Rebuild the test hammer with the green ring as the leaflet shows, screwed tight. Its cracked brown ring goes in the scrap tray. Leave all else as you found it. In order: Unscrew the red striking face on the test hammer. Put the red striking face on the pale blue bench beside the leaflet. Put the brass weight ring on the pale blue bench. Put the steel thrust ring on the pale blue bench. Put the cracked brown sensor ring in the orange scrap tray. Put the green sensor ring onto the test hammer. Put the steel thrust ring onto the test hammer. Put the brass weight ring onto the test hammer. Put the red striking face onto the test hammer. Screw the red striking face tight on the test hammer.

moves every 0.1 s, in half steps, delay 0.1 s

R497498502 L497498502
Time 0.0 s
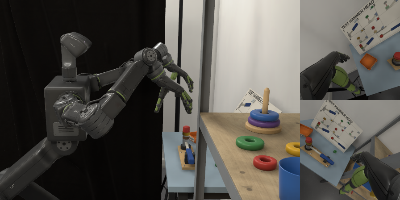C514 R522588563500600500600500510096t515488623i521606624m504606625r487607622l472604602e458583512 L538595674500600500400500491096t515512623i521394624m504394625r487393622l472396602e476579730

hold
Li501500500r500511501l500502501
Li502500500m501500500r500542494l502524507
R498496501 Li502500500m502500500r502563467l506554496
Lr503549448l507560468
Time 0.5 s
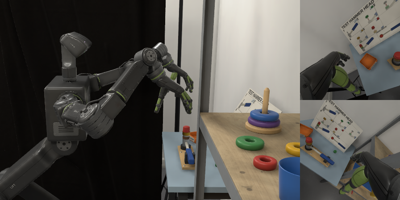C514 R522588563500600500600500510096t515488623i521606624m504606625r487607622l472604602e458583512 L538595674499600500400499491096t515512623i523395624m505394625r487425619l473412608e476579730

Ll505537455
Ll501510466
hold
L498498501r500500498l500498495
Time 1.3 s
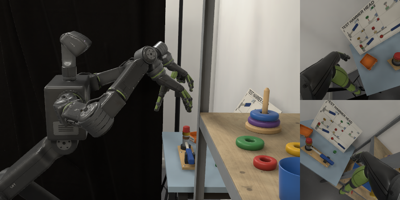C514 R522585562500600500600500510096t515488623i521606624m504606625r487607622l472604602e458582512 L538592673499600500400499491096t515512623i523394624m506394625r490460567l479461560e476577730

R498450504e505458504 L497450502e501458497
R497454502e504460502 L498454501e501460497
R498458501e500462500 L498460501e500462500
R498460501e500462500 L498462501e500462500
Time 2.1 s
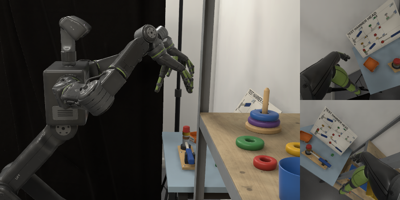C514 R522567563500600500600500510096t515488623i521606624m504606625r487607622l472604602e458564512 L538574674499600500400499491096t515512623i523394624m506394625r490460566l479461560e476559730

R497464502e500466500 L498466501e500468500
R497464502e503468501 L498466501e500468500
R497464502e502466499 L497464502e500466500
R499472503e498466497 L497472502e501470504
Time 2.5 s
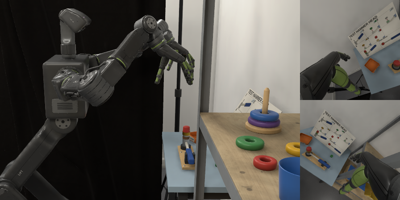C514 R522559563500600500600500510096t515488623i521606624m504606625r487607622l472604602e458556512 L538566673499600500400500491096t515512623i523394624m506394625r490460566l479461560e476552730

R498484501e496480498 L497484502e501482504
hold
R497498502
hold
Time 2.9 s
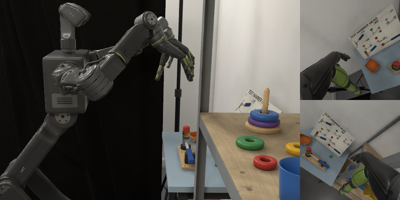C514 R522557562500600500600500509096t515488623i521606624m504606625r487607622l472604602e457552512 L538564674499600500400499491096t515512623i523394624m506394625r490460566l479461560e476547730

hold
R479494512 L488506508t500497501i500504501m500504500
R459492522 L476516514t500488501i500515501m500512500
R438488534 L463526520m500512500
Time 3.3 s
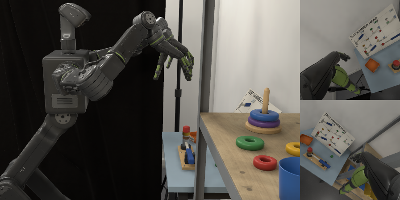C514 R520556564500600500600500510096t515488623i521606624m504606625r487607622l472604602e457552512 L537565674499600500400500492096t515510624i523398625m506397625r490460566l479461560e475548731

R424486541 L454532521t500488500i501511500m500512500
R416486543 L449536524t500489500i501511500m500512500
R416486543 L446540526t500487500i500510500m500512500
R416488543 L446542526500500500500t500493500i500502500m500502500
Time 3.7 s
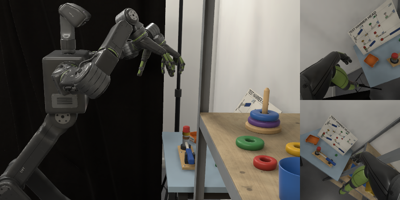C514 R503554572501600500600499509096t515488623i521606624m504606625r487607622l472604602e456550511 L527573679500600500400500491064t515494624i524416626m506414625r490460566l479461560e470553739

R416488543e498466508 L447542525t501480498i499508499m500508498r500500498l500500498
R416486543e491454508 L449538524t500497500i500503500m500503500r500500499l501500500
R419486541e488450510 L452534522t501482497i499512499m500512498r500500498l500500498
R434490534e491458511 L462528518t499507501i500498500m501499501r500500501l500500501
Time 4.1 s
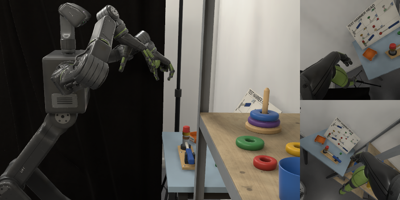C514 R486552581501600500600499509096t515488623i521606624m504606625r487607622l472604602e455543512 L516582684500600500400500491044t515480624i523423625m506421625r490460565l479461559e463558748

R452492525501502502500e494468509 L473520513
R476494514e497480507 L486510507m500495501
Lt500504500
hold
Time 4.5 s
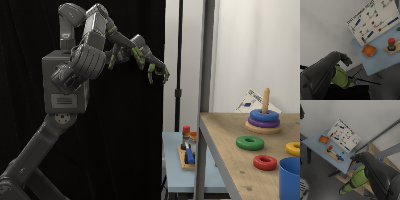C514 R477551585500600500600500508096t515488623i521606624m504606625r487607622l472604602e453536514 L511586686500600500400500491050t515486625i523421625m506420625r490460566l479461560e458561752

L499496498
hold
R496498501
R494496502 L496496501
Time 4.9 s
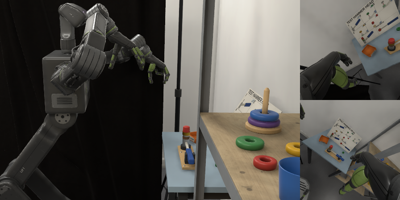C514 R477551585500600500600500508096t515488623i521606624m504606625r487607622l472604602e453536514 L511586686500600500400500491051t515486624i523421625m506420625r490460566l479461560e458560752

R494496502 L496496501
R494496502 L496496501
hold
hold
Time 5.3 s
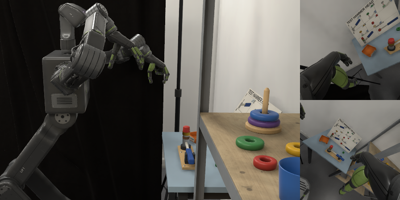C514 R476550585500600500600500508096t515488623i521606624m504606625r487607622l472604602e453536514 L511586686500600500400500491051t515486624i523421625m506420625r490460566l479461560e458560752

R498498501
B501496497
B504488492
B507477484
B510466477
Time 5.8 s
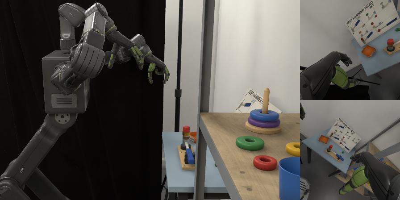C514 R476550584500600500600500507096t515488623i521606624m504606625r487607622l472604602e453535512 L512586684500600500400500492051t515486624i523421625m506420625r490460566l479461560e460560749

B513457470
B515450466
B516445462
B516443461
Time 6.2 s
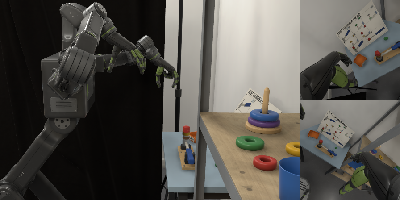C514 R479550559500600500600500499096t515488623i521606624m504606625r487607622l472604602e448536490 L523586656500600500400500501051t515486624i523421625m506420625r490460566l479461560e477560726

B516442460
B516443461
B515447463
B513453467
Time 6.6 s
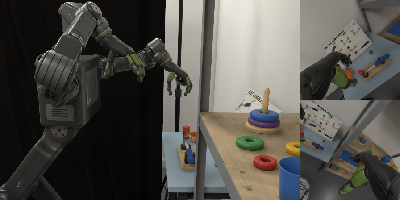C514 R478550526500600500599500487096t515488623i521606624m504606625r487607622l472604602e440535461 L533586617500600500401500513051t515486624i523421625m506420625r490460566l479461560e496560693

B511461473
B509471480
B506481487
hold
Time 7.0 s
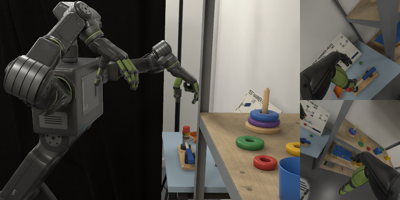C514 R475551501500600501598500478096t515488623i521606624m504606625r487607622l472604602e432535442 L537585587500600501402500522051t515486624i523421625m506420625r490460566l479461560e507560668

hold
hold
hold
hold
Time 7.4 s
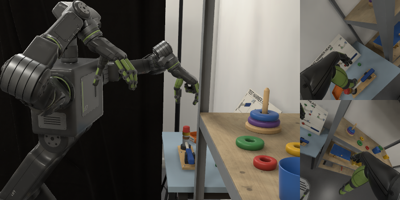C514 R474550501500600500597500478096t515488623i521606624m504606625r487607622l472604602e431535440 L538586587500600500403500522051t515486624i523421625m506420625r490460566l479461560e508560665

hold
hold
hold
hold
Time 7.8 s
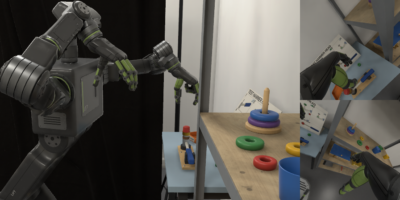C514 R475551500500600500597500477096t515488623i521606624m504606625r487607622l472604602e430536440 L538586585500600500403500523051t515486624i523421625m506420625r490460566l479461560e508560664

hold
L502508521500504500500
L503518541500508500500
L506528563500514500500
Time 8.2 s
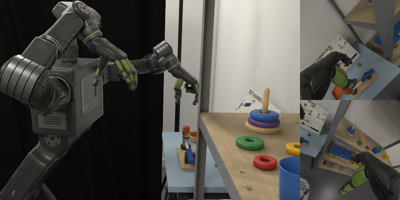C514 R475550500500600500597500477096t515488623i521606624m504606625r487607622l472604602e430536440 L538586587500600501403500524051t515486624i523421625m506420625r490460566l479461560e507561666

L509536578500518500500
L510540587500518500500
L510540587499518498500
L509542585499520498500
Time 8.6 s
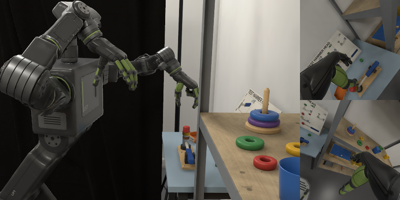C514 R474550500500600500597500477096t515488623i521606624m504606625r487607622l472604602e430536440 L540594603500600501406499535051t515486624i523421625m506420625r490460566l479461560e493565682

L509546583500520500500
L510558573500518500500
L508566559500516500500
L504562538500514500500
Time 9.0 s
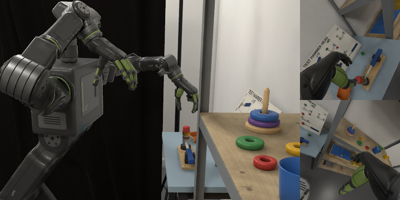C514 R474550501500600500597500477096t515488623i521606624m504606625r487607622l472604602e430536440 L542605621500600500413500548051t515486624i523421625m506420625r490460566l479461560e475566693

L502554521500510500500
L500540507500506500500
L498526501
L499512498
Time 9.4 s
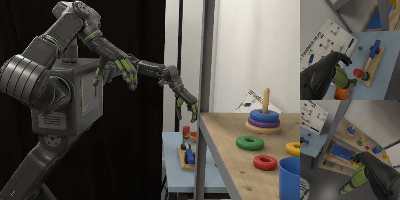C514 R474550501500600500597500477096t515488623i521606624m504606625r487607622l472604602e430536440 L543618627500600500417500555051t515486624i523421625m506420625r490460566l479461560e470566695

hold
hold
hold
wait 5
L501498497
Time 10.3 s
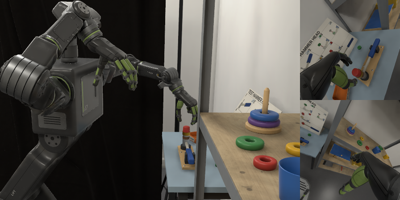C514 R474550501500600500597500477096t515488623i521606624m504606625r487607622l472604602e430536440 L543619627500600500417500555051t515486624i523421625m506420625r490460566l479461560e470566695

hold
hold
hold
L500514500500502500500
L502528499
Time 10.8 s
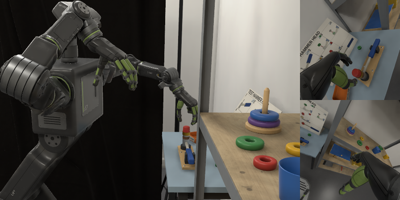C514 R474550501500600500597500477096t515488623i521606624m504606625r487607622l472604602e430536440 L543619626500600500417500555051t515486624i523421625m506420625r490460566l479461560e470567694

L502532499
L502528499
L499522498
L497518499
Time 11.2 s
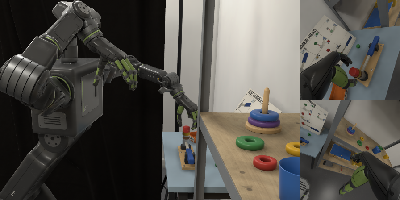C514 R475550501500600500597500477096t515488623i521606624m504606625r487607622l472604602e430536440 L544626626500600500417500556051t515486624i523421625m506420625r490460566l479461560e471568694

L497510499
hold
hold
hold
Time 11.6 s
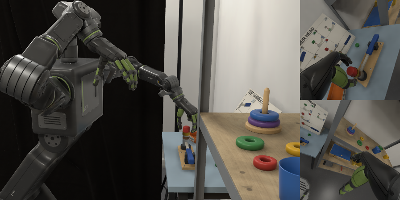C514 R474550501500600500597500477096t515488623i521606624m504606625r487607622l472604602e430536440 L544629626500600500417500556051t515486624i523421625m506420625r490460566l479461560e471568694

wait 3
Lt500494500i500505500m500505500
hold
Li500505500m500505500
Lt500496500i500504500m500505500
Lt500496500i500504500m500505500
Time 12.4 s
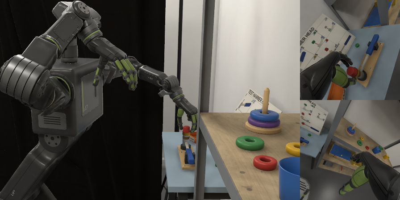C514 R474550501500600500597500477096t515488623i521606624m504606625r487607622l472604602e430536440 L544629626500600500417500556040t515481625i523426625m506425625r490460566l479461560e471568694

Lt500496500i500504500m500505500
Lt500496500i500504500m500505500
Lt500495500i500504500m500505500
Lt500500499i500504500m500505500
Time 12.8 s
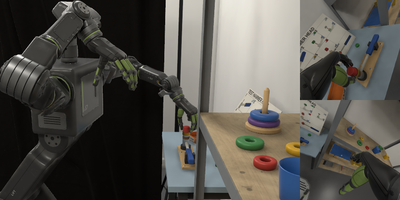C514 R474550501500600500597500477096t515488623i521606624m504606625r487607622l472604602e430536440 L544629626500600500417500556030t515477625i523431625m506432625r490460566l479461560e471568694

Li500504500m500505500
Lt500501500i500504500m500505500
Lt501494499i500501499m500501499
Lt501484497i500504499m500504498r500500498l500500498
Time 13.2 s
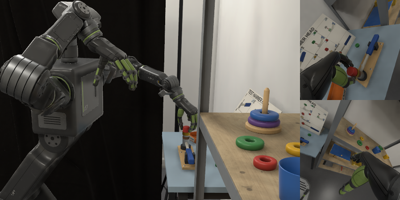C514 R475550500500600500597500477096t515488623i521606624m504606625r487607622l472604602e430536440 L544629626500600500417500556027t515478624i524435625m506436626r490460566l479461560e471568694

Lt502476494i499508498m500508496r500500497l501500497
L499496498500494500500t502476493i499509497m500510496
L499496498500484500500i498511496m500511495r500500497l501499497
L499498498500470500500t503477493r500500497
L499496498500456500500i498511497r500500497l500500498
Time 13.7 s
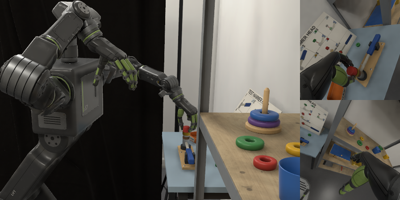C514 R474550501500600500597500477096t515488623i521606624m504606625r487607622l472604602e430536440 L544629626500600500414500552024t514474624i524435625m507436625r490460563l479460556e471568694

L499496498500454500500m499511496r500500497l500500498
L499496498501460497500
L499496498501466497500i499510497r500499497l500499498
L499496498500468500500
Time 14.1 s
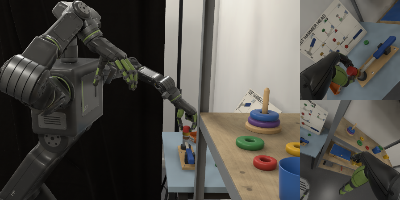C514 R474550501500600500597500477096t515488623i521606624m504606625r487607622l472604602e430536440 L544629626500600500403500523024t514474624i523435625m506436625r491460559l479460554e474570693

L500496500500468500500
L499496498500470500500t504477493r499499499l500499499
L499496498500466500500e528504484
L499496498500442500500
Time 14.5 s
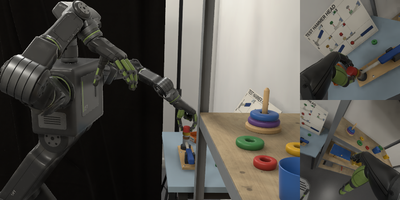C514 R475550501500600500597500477096t515488623i521606624m504606625r487607622l472604602e430536440 L544629627500600500400500499024t514474624i524435625m506436625r490459557l478459552e477572691

L499496498500414500500i498511497r500499499l500500499
L501496497500400500500
L501496497501398502500
L498498497501400502500e573512433
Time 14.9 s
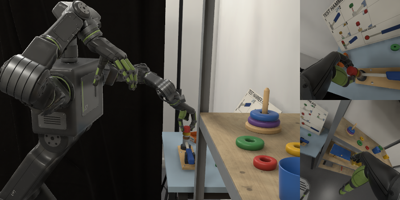C514 R474550501500600500597500477096t515488623i521606624m504606625r487607622l472604602e430535440 L544629627501600499417500444024t514474624i524435625m506436625r490458556l478458551e490577682

L498498497501406502500e569466438
L499498498501408502500e562436442
L499498498500402500500e554430443
L499498498498396501500t505477493m499512495r500499500e541442449
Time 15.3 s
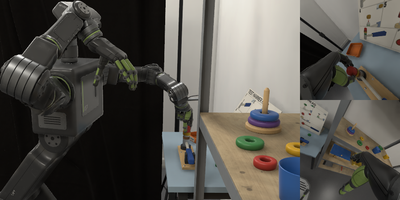C514 R475550501500600500597500477096t515488623i521606624m504606625r487607622l472604602e430536440 L544629626500600500475500403024t514474624i524435625m506436625r490458556l478458551e504572669

Re499498498 L499498498498396501500e531448453
L500498500498396501500e525448457
L500498500498396501500e517450465
L500496500498396501500
